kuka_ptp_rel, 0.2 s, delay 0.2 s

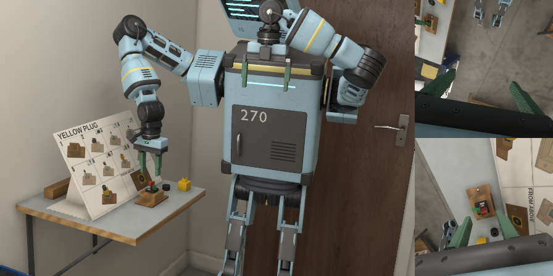R joints -24 132 -1 134 -88 38 67, 283 -360 113, -1 1 -100, -21 -98 0, 50. L joints 121 13 -69 88 113 -115 85, 365 27 461, 0 0 -100, 0 100 0, 110. Torso joints 511. Base. Camera 1828 285 714, -92 -27 -27, -29 96 5

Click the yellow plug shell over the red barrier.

; hold
